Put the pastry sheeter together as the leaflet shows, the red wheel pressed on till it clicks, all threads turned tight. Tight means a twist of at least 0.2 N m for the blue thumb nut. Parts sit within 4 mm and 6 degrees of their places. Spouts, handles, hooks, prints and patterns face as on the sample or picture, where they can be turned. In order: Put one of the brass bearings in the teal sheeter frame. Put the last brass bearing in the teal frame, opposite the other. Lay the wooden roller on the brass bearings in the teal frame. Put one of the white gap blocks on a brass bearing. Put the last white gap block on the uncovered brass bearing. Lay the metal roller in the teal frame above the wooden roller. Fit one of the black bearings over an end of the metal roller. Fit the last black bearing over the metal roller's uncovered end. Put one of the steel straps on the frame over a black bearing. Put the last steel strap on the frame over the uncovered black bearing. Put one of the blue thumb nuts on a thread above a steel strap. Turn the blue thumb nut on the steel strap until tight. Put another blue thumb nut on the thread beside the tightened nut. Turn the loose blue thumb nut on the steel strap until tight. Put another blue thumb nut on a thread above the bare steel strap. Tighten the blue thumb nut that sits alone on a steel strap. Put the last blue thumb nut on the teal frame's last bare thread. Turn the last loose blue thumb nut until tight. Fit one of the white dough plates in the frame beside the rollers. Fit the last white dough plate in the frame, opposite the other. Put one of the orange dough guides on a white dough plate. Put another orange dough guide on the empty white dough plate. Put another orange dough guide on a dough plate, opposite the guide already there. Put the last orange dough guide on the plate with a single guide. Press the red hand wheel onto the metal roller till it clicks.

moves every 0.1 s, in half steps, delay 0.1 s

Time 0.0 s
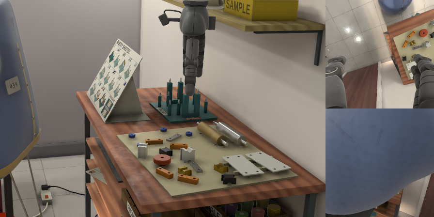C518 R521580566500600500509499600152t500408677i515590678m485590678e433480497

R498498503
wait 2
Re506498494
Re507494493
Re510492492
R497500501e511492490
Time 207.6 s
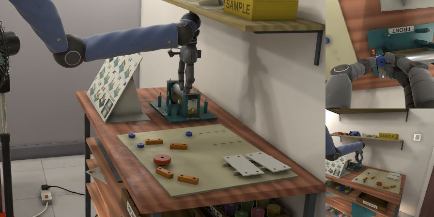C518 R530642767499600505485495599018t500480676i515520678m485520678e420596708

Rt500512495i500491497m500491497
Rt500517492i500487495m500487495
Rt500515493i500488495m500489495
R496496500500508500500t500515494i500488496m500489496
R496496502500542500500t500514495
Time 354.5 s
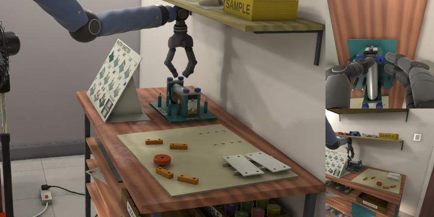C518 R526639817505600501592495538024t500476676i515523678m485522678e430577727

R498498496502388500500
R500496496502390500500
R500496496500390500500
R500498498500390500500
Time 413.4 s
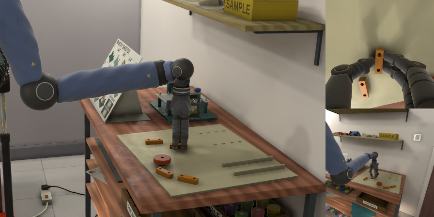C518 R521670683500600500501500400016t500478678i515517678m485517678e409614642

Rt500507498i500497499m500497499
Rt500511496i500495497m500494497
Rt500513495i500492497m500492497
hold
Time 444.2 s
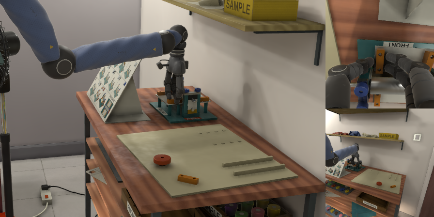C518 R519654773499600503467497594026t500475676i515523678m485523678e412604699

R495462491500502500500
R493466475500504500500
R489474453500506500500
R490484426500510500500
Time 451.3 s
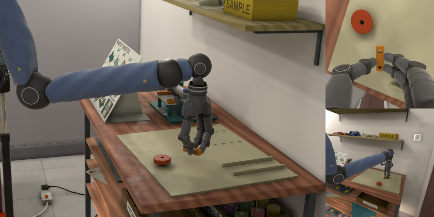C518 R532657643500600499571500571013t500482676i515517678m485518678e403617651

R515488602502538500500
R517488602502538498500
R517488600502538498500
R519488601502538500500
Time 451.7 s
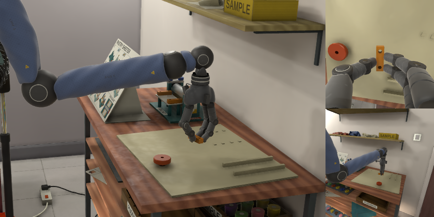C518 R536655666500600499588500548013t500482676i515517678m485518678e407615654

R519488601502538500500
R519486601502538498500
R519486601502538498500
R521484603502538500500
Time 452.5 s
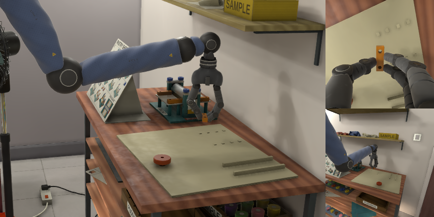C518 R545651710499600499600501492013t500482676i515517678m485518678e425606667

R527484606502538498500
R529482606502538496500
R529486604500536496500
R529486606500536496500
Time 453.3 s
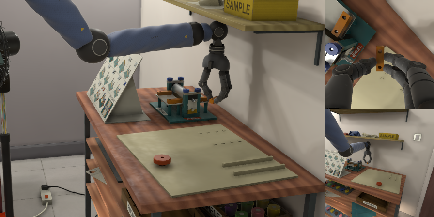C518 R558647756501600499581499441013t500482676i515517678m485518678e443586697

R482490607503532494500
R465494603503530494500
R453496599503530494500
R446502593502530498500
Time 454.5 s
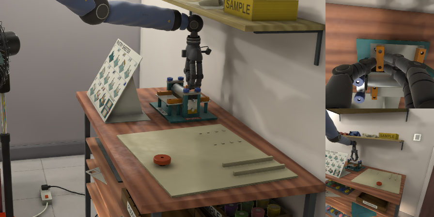C518 R537650811500600499531499405013t500482676i515517678m485518678e438561738

R494496501500502500500
hold
hold
R498494496
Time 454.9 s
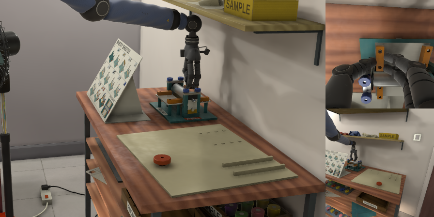C518 R536650813500600499528499404013t500482676i515517678m485518678e438559740

hold
R496496496
R493500493502498498500
R493504493
R494508495500498500500
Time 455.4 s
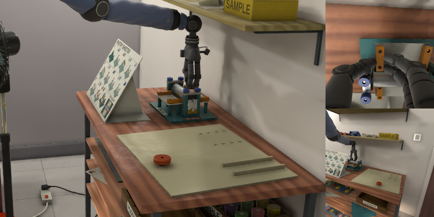C518 R536651812500600500529500404013t500482676i515517678m485518678e437560739

R496508498
R494510497
R496508498
R496508498
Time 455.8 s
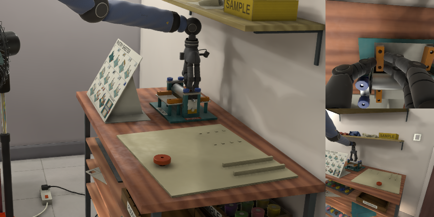C518 R536654812500600500530500404013t500482676i515517678m485518678e437560739

R496504496
hold
hold
hold
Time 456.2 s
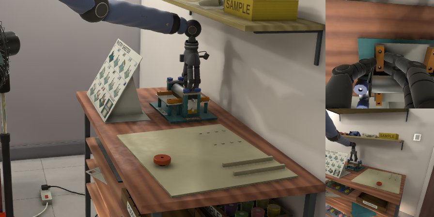C518 R536655812500600500530500405013t500482676i515517678m485518678e437560740

hold
Rt500508497i500493498m500495499
Rt500503499i500498499m500498499
Rt500499500i500501500m500501500
Rt500498500i500502500m500502500
Rt500497500i500503500m500503500
Rt500496500i500504500m500504500
Ri500504500m500504500
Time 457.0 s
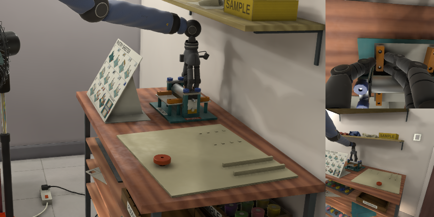C518 R536655812500600500530500405019t500479676i515520678m485521678e437560740

Rm500504500
Ri500503500
Rm500503500
hold
hold
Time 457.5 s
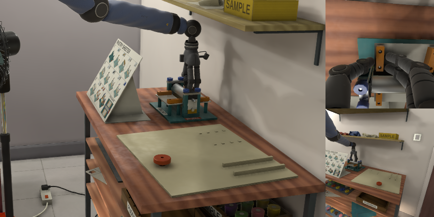C518 R536655812500600500530500405025t500477676i515523678m485525678e437560740

hold
Rm500500501
hold
R495494493i500500501
Ri500499500m500499500
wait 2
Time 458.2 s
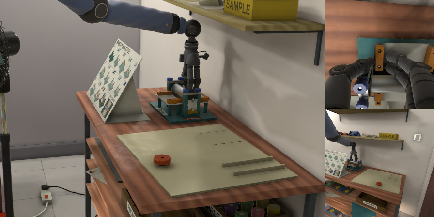C518 R536655812500600500530500404026t500477676i515524678m485525678e437561739

R496478498t500499500m500498500
R496464498
R499460494m500499500
R503466488
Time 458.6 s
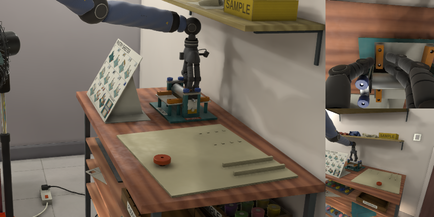C518 R536652812500600500530500405025t500476676i515523678m485524678e436561739

R519476474500496500500
R533488459500492498500i500501500
R542496444500488498500
R545496437500486500500t500499500
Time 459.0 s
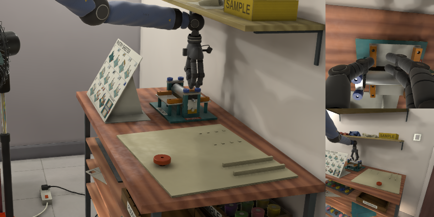C518 R540648807501600500533500405025t500476676i515523678m485523678e438563736

R546496427498484500500
R543494422498482500500
R541492416498480502500
R538492414498480504500
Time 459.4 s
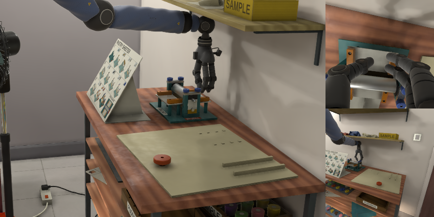C518 R550648793501600500544499410027t500475676i515524678m485523678e444566727

R536494411497478506500
R534494411497478506500
R532496411498478504500
R530498411496478504500
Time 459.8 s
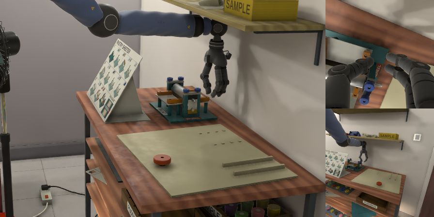C518 R559647774497600498557500418027t500475676i515524678m485523678e449570716

R526500412496478504500
R524500412496476504500
R518502405496474504500
R515500401498474504500t500498500i500502500m500503500
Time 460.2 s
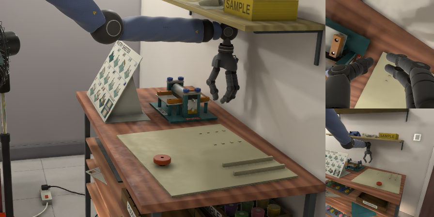C518 R565648755495600494571499429027t500475676i515524678m485523678e453573704

R508504394496472504500
R500504391496470504500t500496500i500504500m500504500
R490504390496470504500m500504500
R480502391496468504500t500496500i500504500m500504500
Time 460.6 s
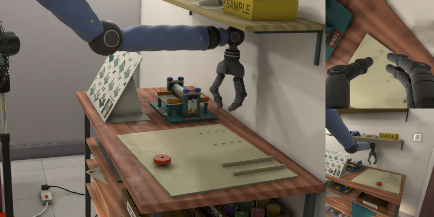C518 R567650733494599491584500446031t500473677i515526678m485526678e453581688

R467502394496468504500t500496500i500504500m500504500
R459500397494470501500t500496500i500504500m500504500
R451498400494472501500t500496500i500504500m500504500
R444500403496470502500t500496500i500504500m500504500
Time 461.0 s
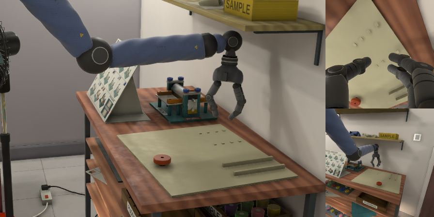C518 R562651710496599486594499467041t500468677i515531678m485531678e445593669

R440502407496470502500t500496500i500505500m500504500
R434502408496472502500t500496500m500504500
R431502412494472501500t500496500i500504500m500504500
R429504416494472501500t500496500i500503500m500504500
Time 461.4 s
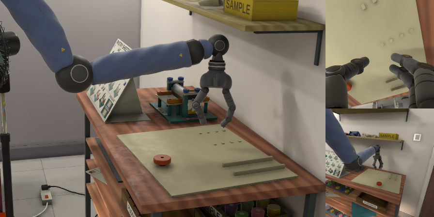C518 R550651689500599483599499489050t500463677i515536678m485536678e431604650

R425506417496474502500t500496500i500505500m500505500
R420508419496474502500t500496500
R418510423494472501500t500494500i500506500m500506500
R418512425494472501500m500504500
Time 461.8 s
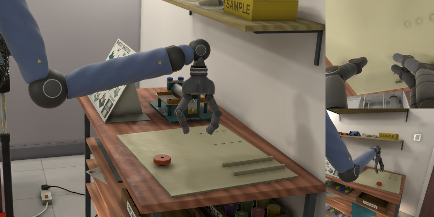C518 R534653671503598480600498509060t500458677i515540678m485540678e414611634

R416516426494474501500t500497500
R415518428494474501500
R422516437496476502500
R431516446496480502500
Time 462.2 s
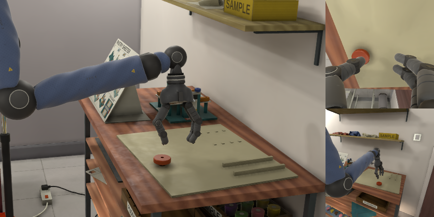C518 R517656655508597478595499530068t500454677i515544678m485544678e393616620

R446514460496484502500
R465512472498488500500
R481506486
hold
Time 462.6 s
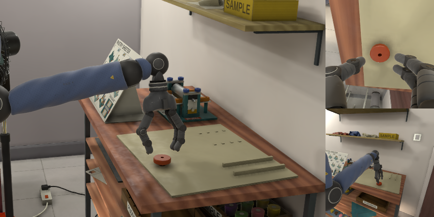C518 R506660646511597477591500542068t500454677i515544678m485544678e379618615

hold
hold
hold
hold
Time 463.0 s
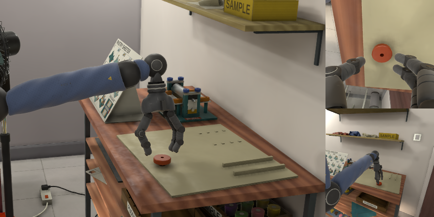C518 R505660645511597477591500542068t500454677i515544678m485544678e378618615

R498498502
R498498504
hold
hold
hold
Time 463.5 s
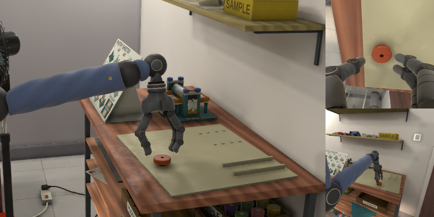C518 R505660646511597477591500542068t500454677i515544678m485544678e378618615

R498508500
R500520502
R498524502
R498522502
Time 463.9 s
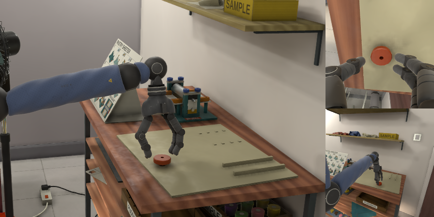C518 R505663646510597477591500542068t500454677i515544678m485544678e378618615

R498522500
R498520500
R498510500
hold
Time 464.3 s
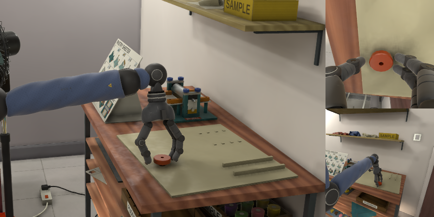C518 R505669646510597477591500542068t500454677i515544678m485544678e377618616

hold
Rt500505500i500495500m500495500
hold
Rt500505500i500495500m500495500
Rt500505500i500495500m500495500
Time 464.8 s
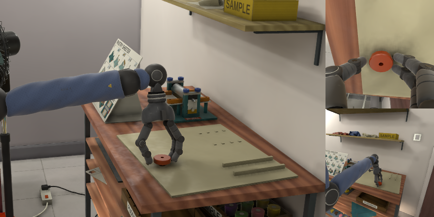C518 R505669646511597477591500542060t500458677i515541678m485540678e377618616

Rt500505500i500495500m500495500
Rt500505500i500495500m500494500
Rt500505500i500495500m500494500
Rt500501500i500499500m500499500
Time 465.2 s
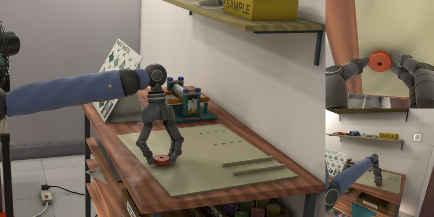C518 R505669646511597477591500542050t500463677i515536678m485535679e377618616

Rt500511497i500492498m500492498
Rt500523493i500484496m500483495
Rt500531489i500477493m500476493
Rm500476493
Rt500530489i500476493m500475492
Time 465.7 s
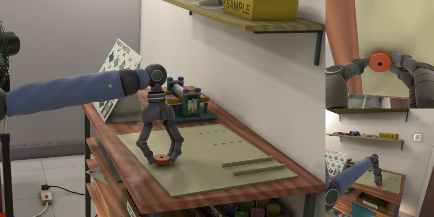C518 R505669646511597477591500542047t500466676i515534678m485534678e377618616

hold
Rm500475493
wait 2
R498484500
R500472502
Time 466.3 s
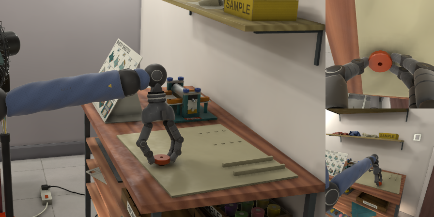C518 R505669646511597477591500542046t500466676i515534678m485534678e377618616

R507472513508502505500
R513476530515504508500
R524482555521506508500
R536484572523508509500
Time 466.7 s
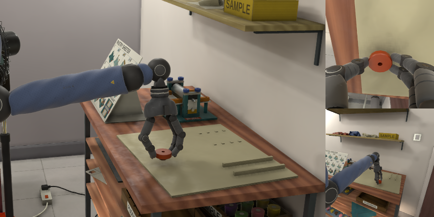C518 R507664650508598483591500541046t500466676i515534678m485534678e379620624

R543486583527510509500
R546488590529512509500
R546492592531510509500
R546492592531510509500
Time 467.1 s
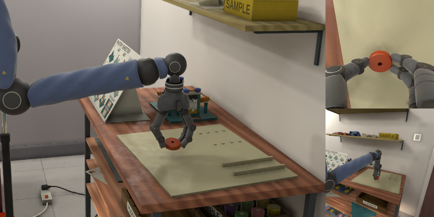C518 R516662667500600502594499534046t500466676i515534678m485534678e388621652

R544496591531510511500
R544498591531510513500
R544498589533510514500
R543498585533510514500
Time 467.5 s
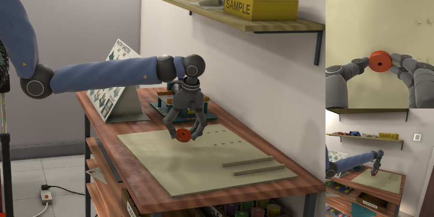C518 R526662688491596526596501527046t500466676i515534678m485534678e402615678

R539496583530510515500
R538494579530508515500
R534494574530506517500
R532494574530506517500
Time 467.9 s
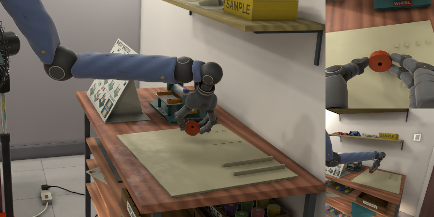C518 R535662707483585549597507522046t500466676i515534678m485534678e417603697

R529494568530506517500
R525494565530504519500
R522494559530502519500
R518492556530502519500
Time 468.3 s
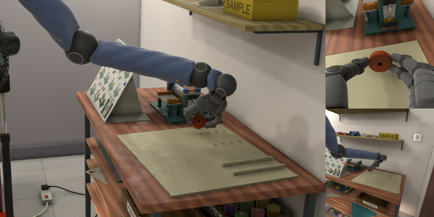C518 R541661723473568568596517521046t500466676i515534678m485534678e433590705

R512490554530502521500
R508486551528500521500
R505482547528500521500
R503478545528502519500
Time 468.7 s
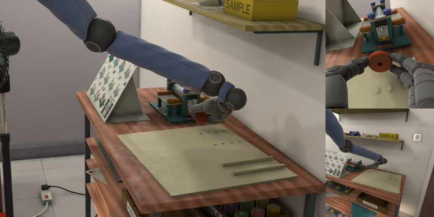C518 R544660736464546581593527526046t500466676i515534678m485534678e449578702

R500478538526502517500
R495480530521500514500
R494486515511500507500
hold
